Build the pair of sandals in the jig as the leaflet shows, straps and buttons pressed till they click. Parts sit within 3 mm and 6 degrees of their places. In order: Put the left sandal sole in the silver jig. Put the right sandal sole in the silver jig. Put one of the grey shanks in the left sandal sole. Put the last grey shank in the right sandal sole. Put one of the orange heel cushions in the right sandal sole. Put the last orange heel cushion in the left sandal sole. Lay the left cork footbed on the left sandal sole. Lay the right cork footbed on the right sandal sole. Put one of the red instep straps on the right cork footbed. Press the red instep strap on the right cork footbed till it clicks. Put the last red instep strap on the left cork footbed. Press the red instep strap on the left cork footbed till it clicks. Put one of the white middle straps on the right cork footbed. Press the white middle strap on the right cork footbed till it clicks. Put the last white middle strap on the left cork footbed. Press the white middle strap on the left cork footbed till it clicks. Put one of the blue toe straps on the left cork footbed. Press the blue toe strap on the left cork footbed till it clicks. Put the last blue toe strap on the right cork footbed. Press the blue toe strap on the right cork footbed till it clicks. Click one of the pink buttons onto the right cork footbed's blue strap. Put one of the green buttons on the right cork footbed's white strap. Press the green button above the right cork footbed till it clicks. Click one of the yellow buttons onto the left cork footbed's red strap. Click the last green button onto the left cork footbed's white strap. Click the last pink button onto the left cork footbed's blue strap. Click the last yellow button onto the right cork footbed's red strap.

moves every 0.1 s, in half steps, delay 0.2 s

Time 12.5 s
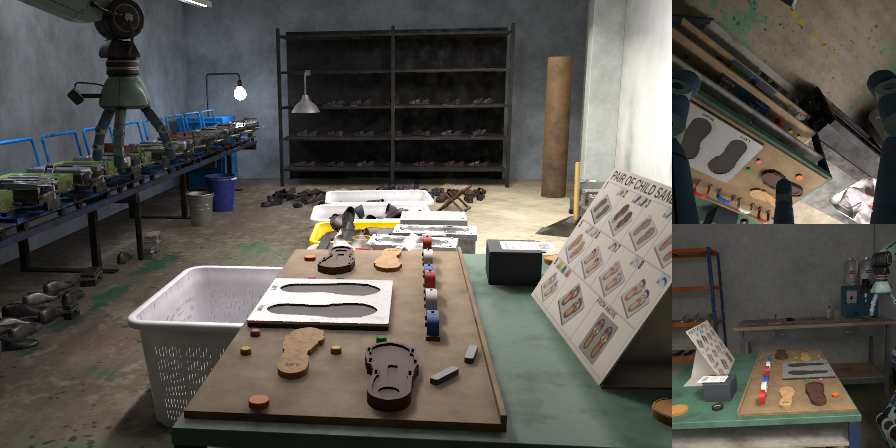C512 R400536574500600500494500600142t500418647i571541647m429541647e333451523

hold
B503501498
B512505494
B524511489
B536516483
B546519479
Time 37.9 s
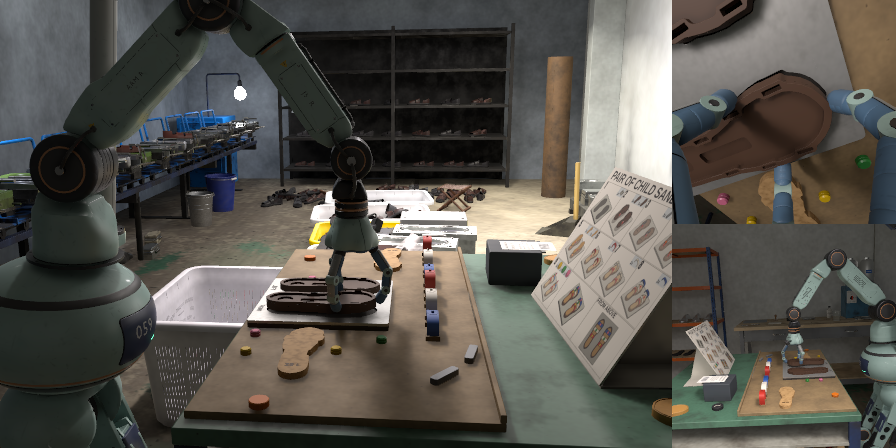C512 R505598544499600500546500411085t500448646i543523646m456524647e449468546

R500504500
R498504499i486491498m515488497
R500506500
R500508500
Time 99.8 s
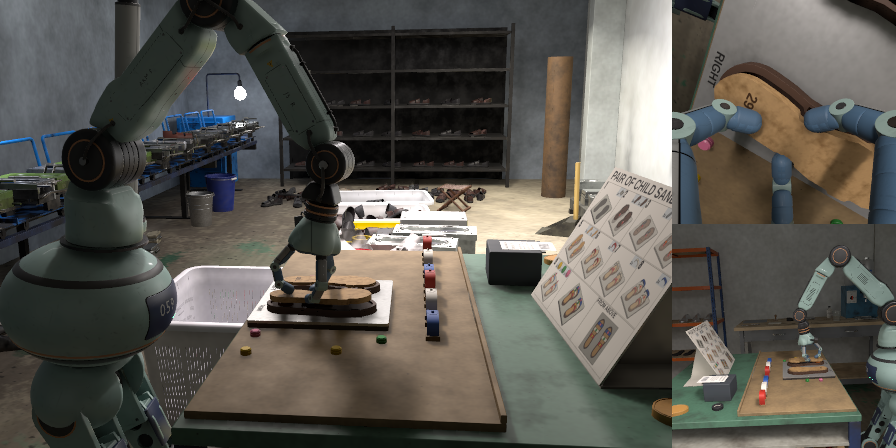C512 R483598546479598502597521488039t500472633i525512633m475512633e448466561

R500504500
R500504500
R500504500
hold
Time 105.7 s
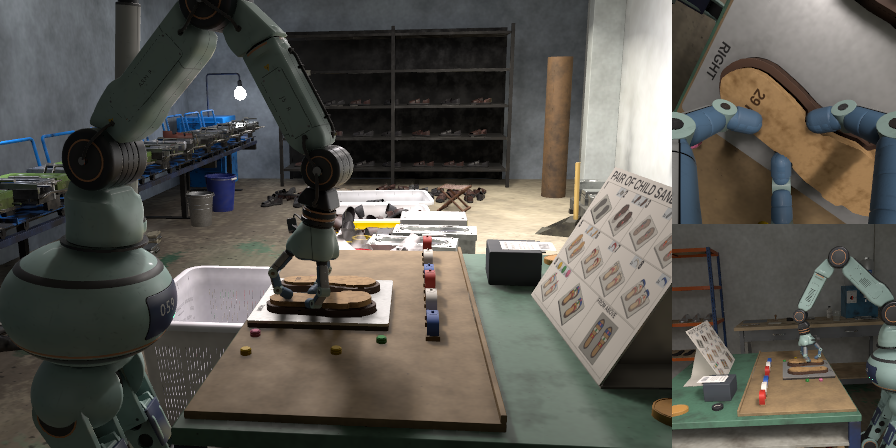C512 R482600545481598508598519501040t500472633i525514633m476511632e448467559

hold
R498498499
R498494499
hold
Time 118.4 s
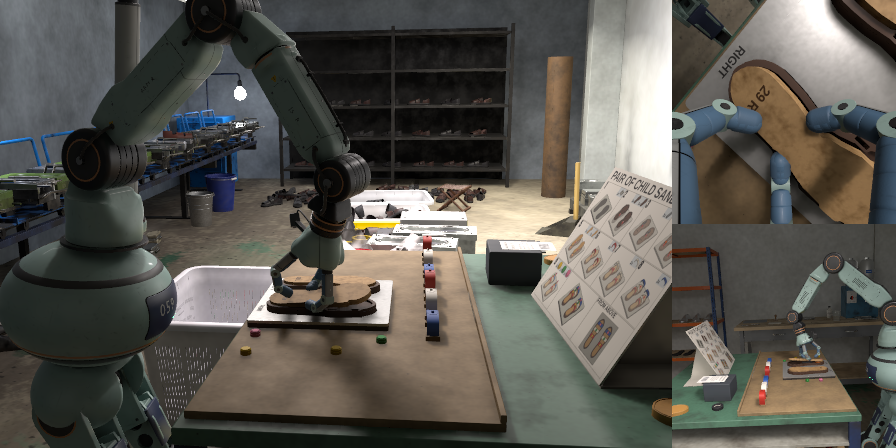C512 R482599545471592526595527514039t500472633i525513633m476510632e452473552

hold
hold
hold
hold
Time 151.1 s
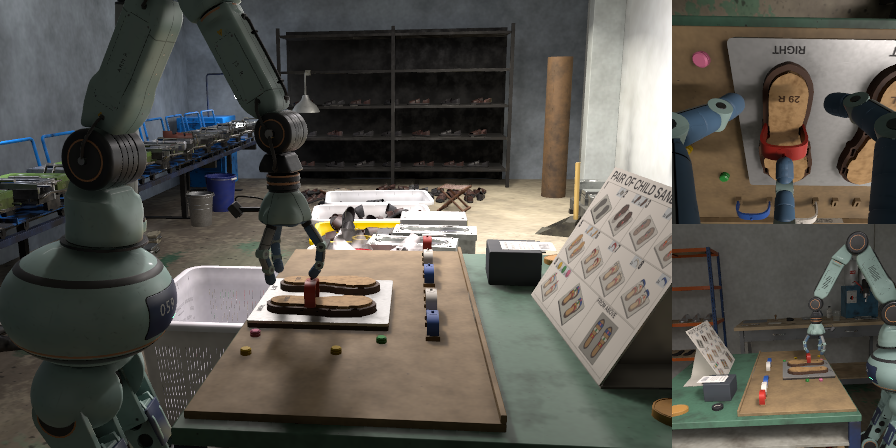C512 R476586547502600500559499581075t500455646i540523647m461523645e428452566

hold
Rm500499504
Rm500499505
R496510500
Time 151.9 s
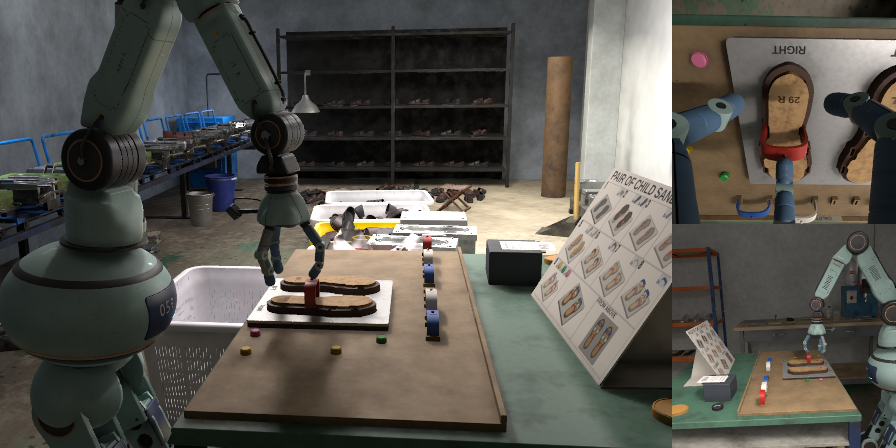C512 R475586547503600500558499581076t500455646i540523647m459524647e427452566

R537482547500500500500
R553496568499500497500m500501498
R570500585500500496500
R576500595500500496500
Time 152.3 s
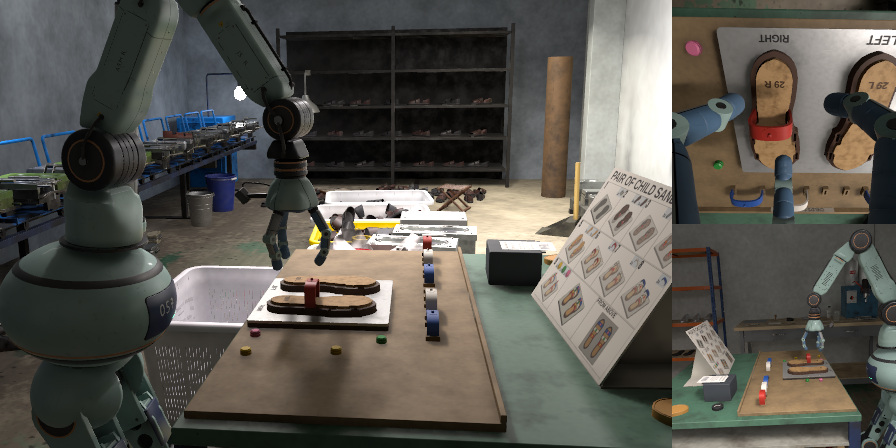C512 R480580553501600500559500581075t500455646i540523647m461522648e425451569

R576502599501500494500
R577500598
R577500598503500495500
R577500598501500494500
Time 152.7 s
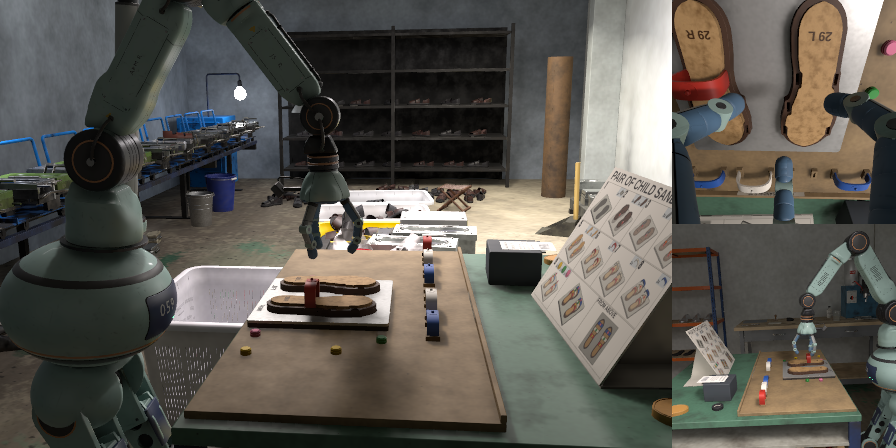C512 R496580572504600499559499581075t500455646i540523647m460523647e433454575

R577500598501502494500
R577500598501502494500
R578500596502500492500
R576500595
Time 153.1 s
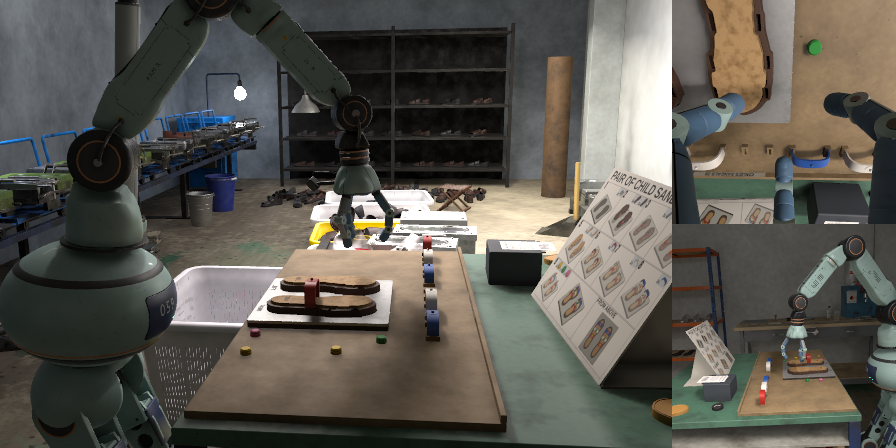C512 R513580593507600498559497581075t500455646i540523647m460523647e443461584

R575500597501500494500
R577500598501500494500
R577500598501500494500
R576500595501500494500
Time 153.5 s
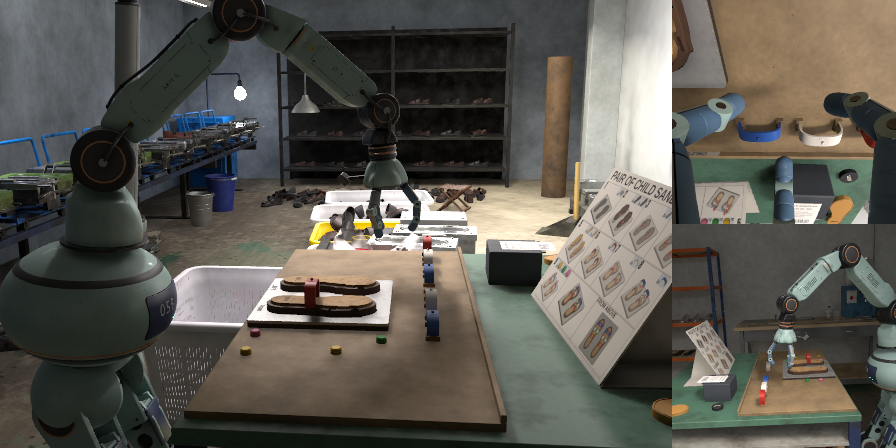C512 R530580614510599498559495580075t500455646i540523647m460523647e452471594

R578500596502500492500
R572502589
R562502577501500494500
R546510556
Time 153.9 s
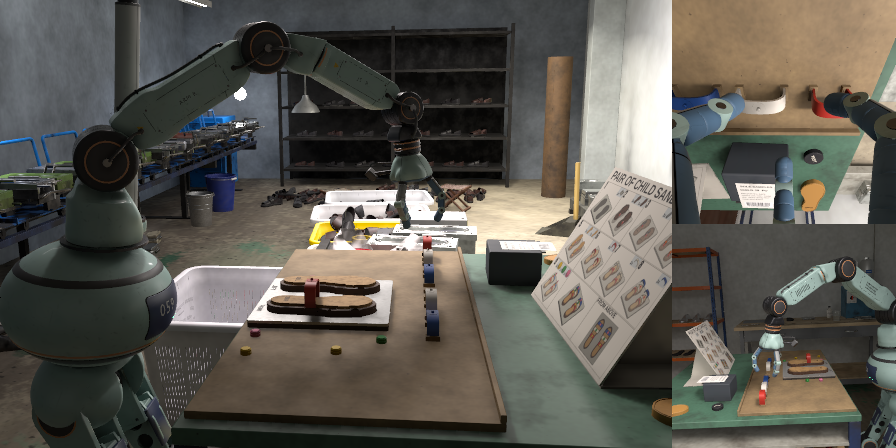C512 R547580635514599498559493580075t500455646i540523647m460523647e462487606

R527526531
R514536513
R505534504
R502524501
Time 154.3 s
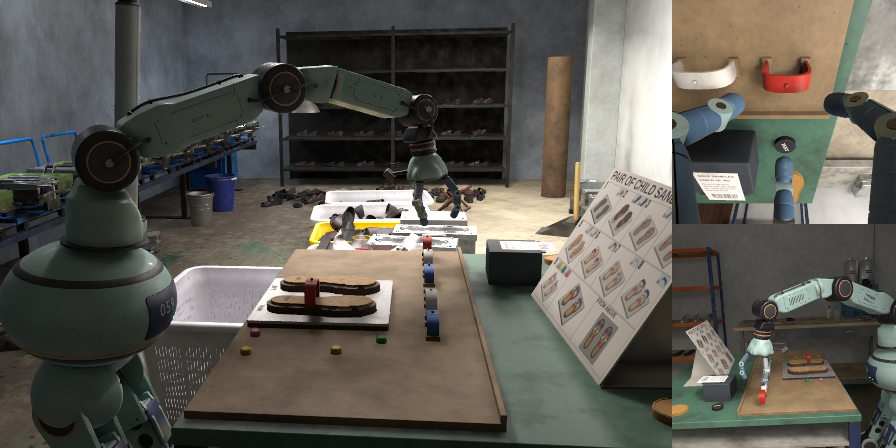C512 R557583648516599498559492580075t500455646i540523647m460523647e468506614

R500512500
hold
hold
hold
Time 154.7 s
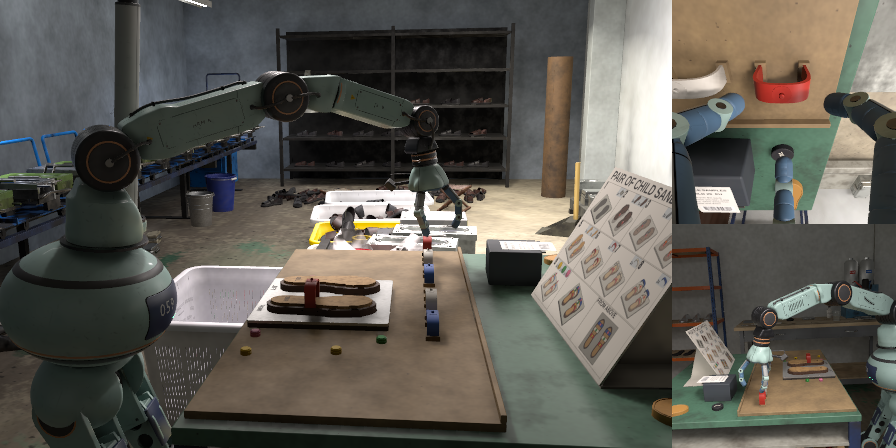C512 R557588648517599498559492580075t500455646i540523647m460523647e469509614

R501510498
R502522496
R502538496
R501546498
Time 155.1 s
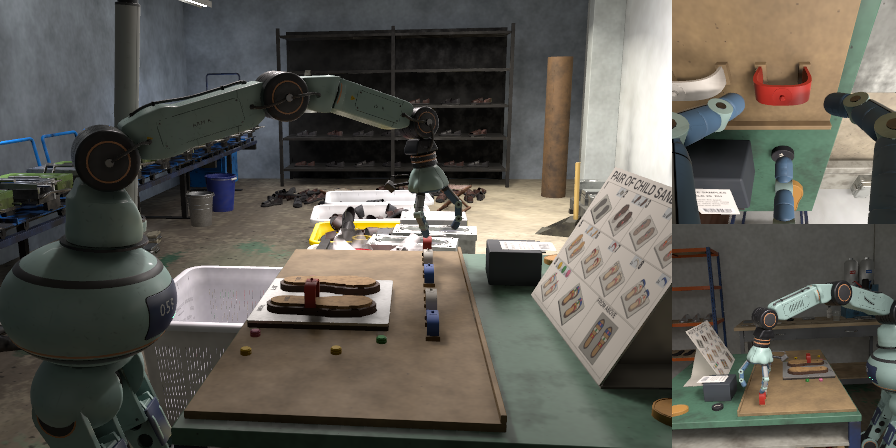C512 R557590648517599498559492580075t500455646i540523647m460523647e469509614

R500540500
R500528500
R500514500
hold
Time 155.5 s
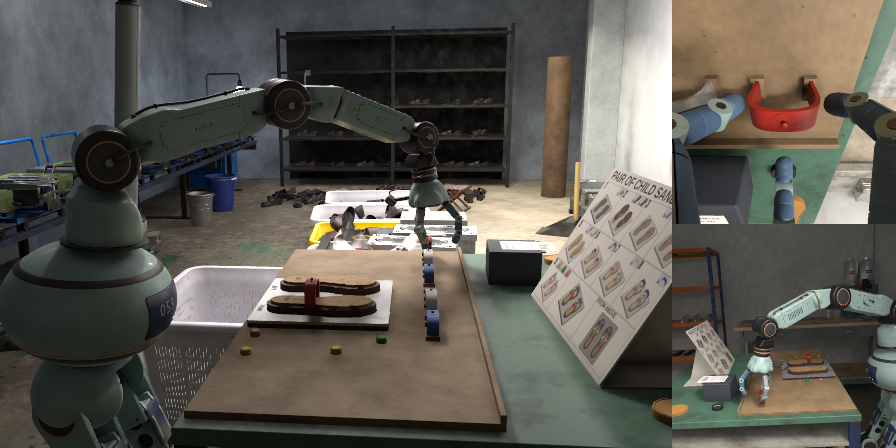C512 R558598648517599498559492580075t500455646i540523647m460523647e470513614

hold
hold
Rt500508494i490494488m511494488
Rt500511489
Rt500511490i493496493m507496493
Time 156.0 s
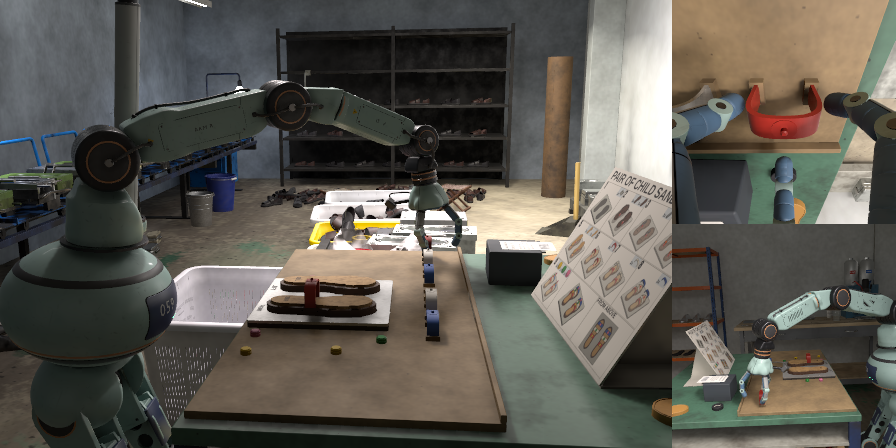C512 R558599648517599498559491580074t500455646i539523646m461523647e470514614

Rt500507498i499498504m499500504
Rt500502505i497495505m500500506
Rt500500505i494494502
Rt500503499i491493495m505497497
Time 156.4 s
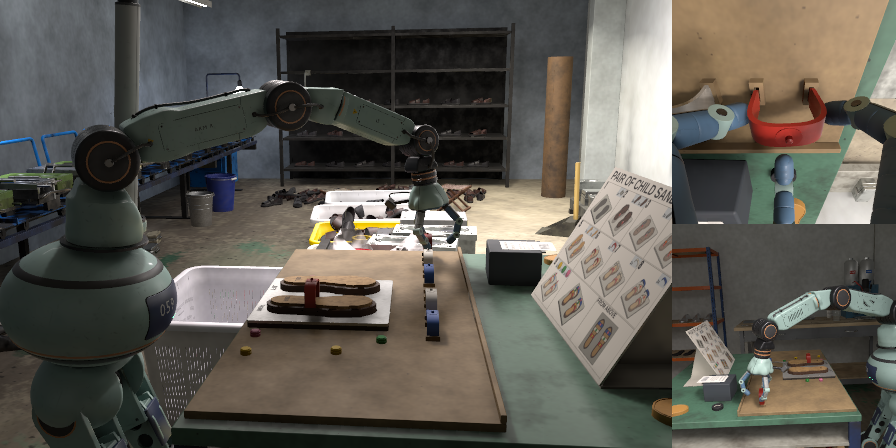C512 R558599648517599498559491580059t500463639i534522641m469518640e470514614

Ri493494495
hold
hold
R497498501
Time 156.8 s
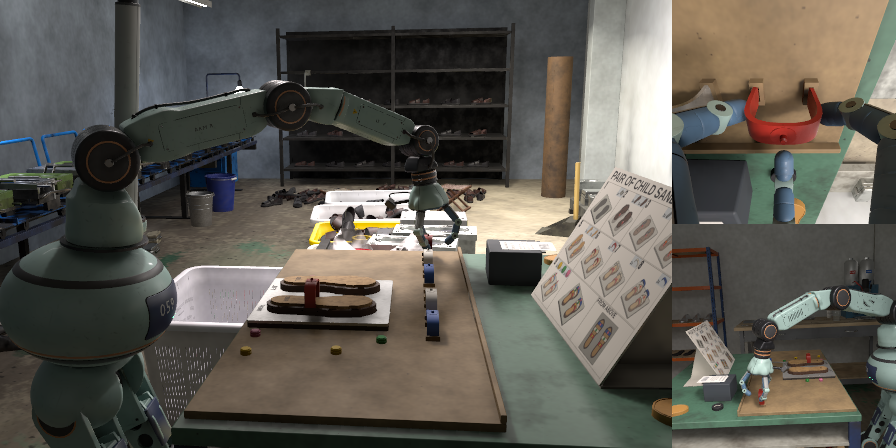C512 R558599648517599498559491580055t500461641i531520640m474515639e470514615

R497496501
R497492501
R498486499i496494498m499501500
R500476500
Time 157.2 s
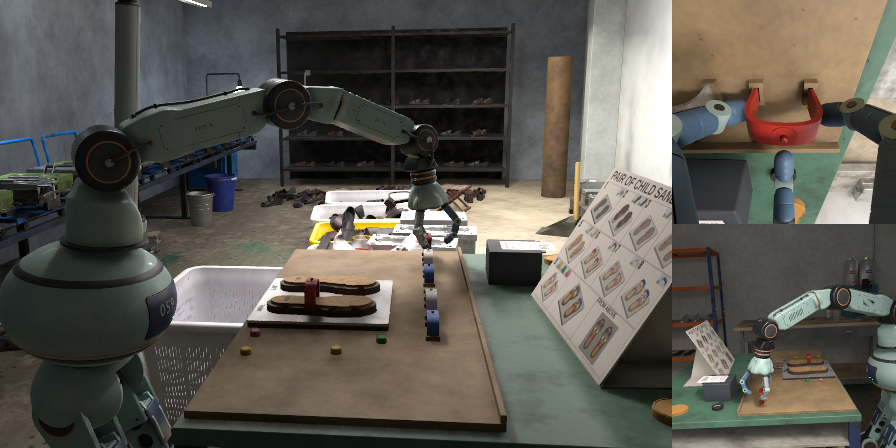C512 R557599648517599498559491580055t500461641i531520640m474515638e470513614

R500462500
R500446500
R497436496
R487450485
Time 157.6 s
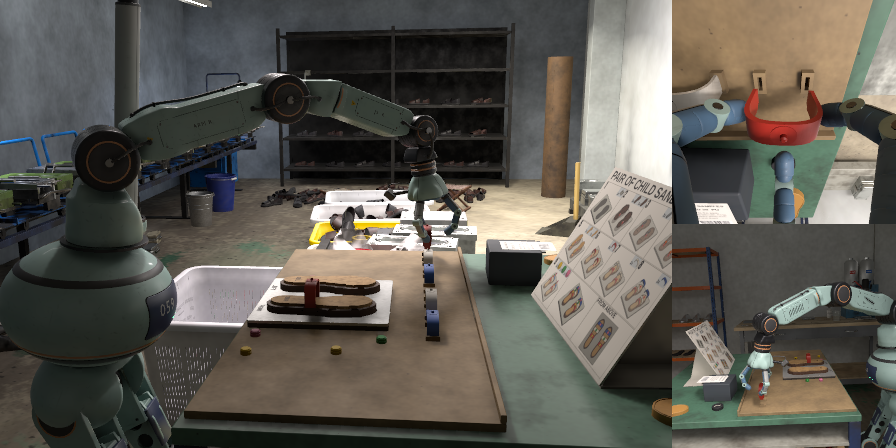C512 R557592648517599498559491580055t500461641i531520639m473516638e469510614

R475474470i497493499
R454490449498498499500
R435496428
R423498416501500498500
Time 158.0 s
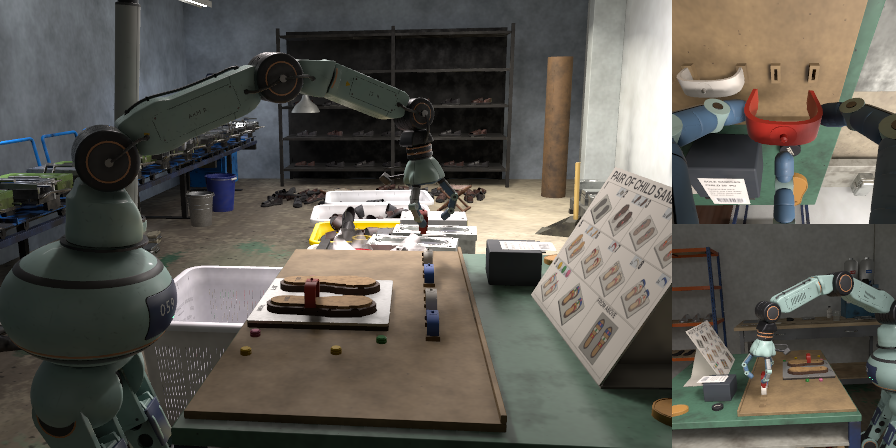C512 R553583643517598498559491580056t500461641i531520640m473516638e466499612

R419500411
R418502409
R418502409497498501500
R418502409
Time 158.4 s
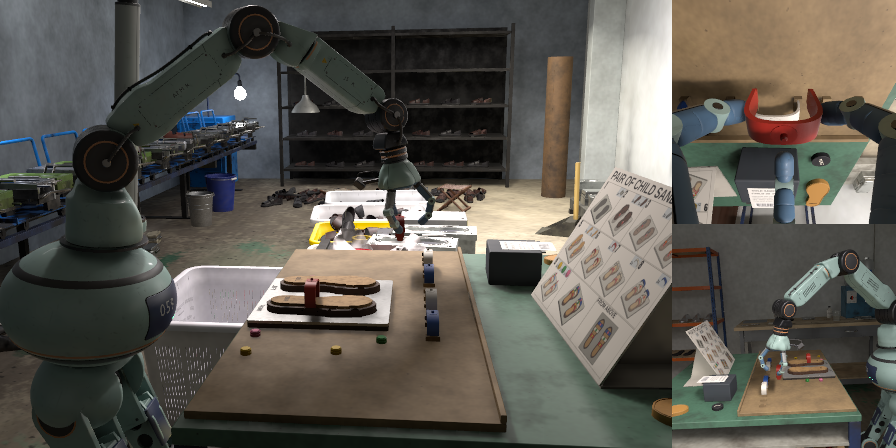C512 R536583625520598499558489581056t500461641i532520640m473516638e456477601

R418500409
R418500409500500500500
R420502410
R421502410
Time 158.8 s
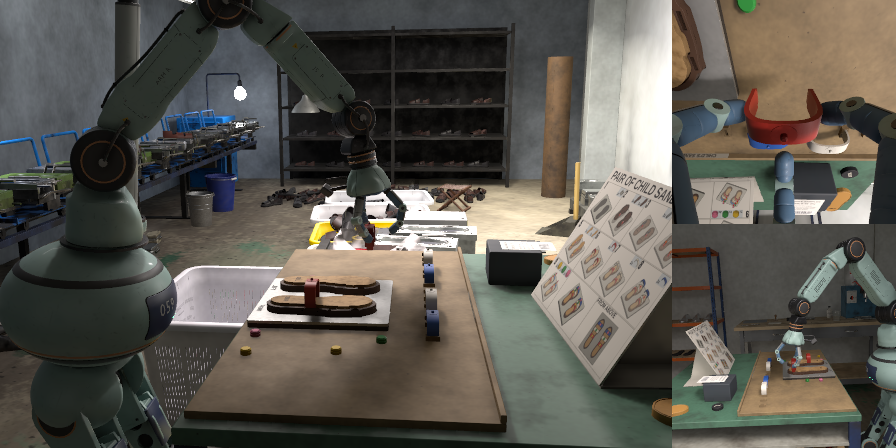C512 R518583605520598498557489581056t500461641i532520640m473516638e445464591

R422500413497500501500
R434502425
R447506441500500500500
R468520465500500500500
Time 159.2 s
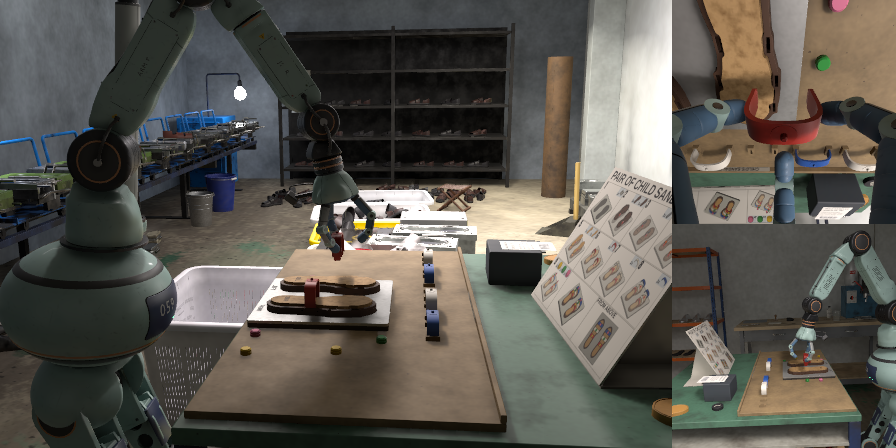C512 R501583586521598498557489582056t500461641i532520640m473516638e434455582

R486536484
R496538494
R499530497
R500516500
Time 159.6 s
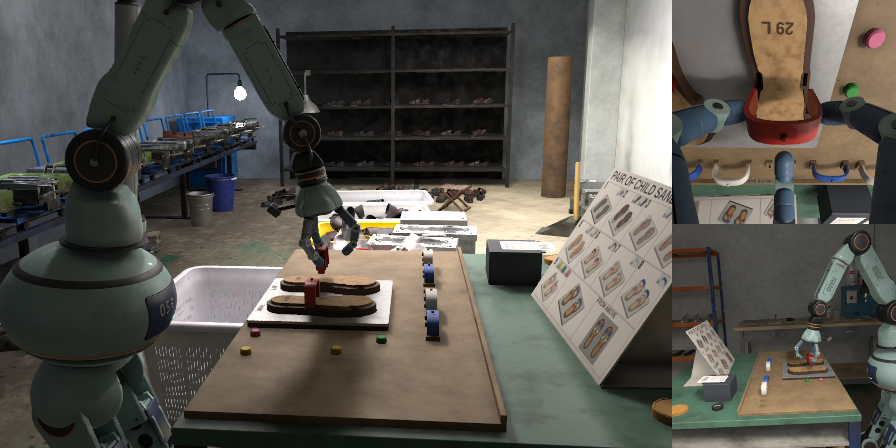C512 R495589580521598499557489582056t500461641i532520640m473516638e433454578

hold
R499500502
hold
R501502498
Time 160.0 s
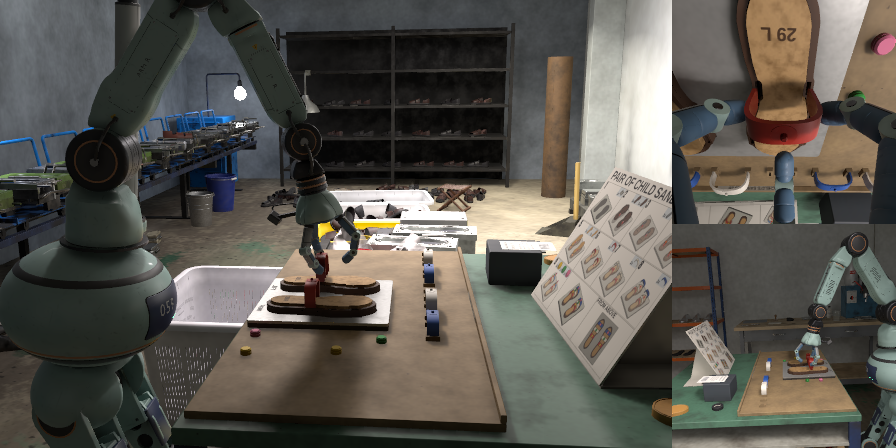C512 R495592579521598498557489582056t500461641i532520640m473516638e436456578

R502504496504500506500
R503506499505500512500
R502504501505498509500
R502502501
